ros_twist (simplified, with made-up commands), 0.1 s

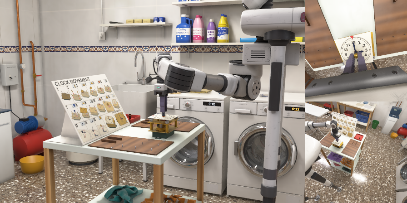R 598 -8 117, 0 0 -100, -3 -100 0, 12. Base. Camera 53 1456 403, 37 -91 -16, -93 -38 0

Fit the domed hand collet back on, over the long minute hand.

twist: {linear: {x: 0.000, y: 0.000, z: 0.000}, angular: {x: 0.00, y: 0.00, z: 0.00}}
gripper: {position: 0.027}
cmd_vel: {linear: {x: 0.000, y: 0.000}, angular: {z: 0.00}}
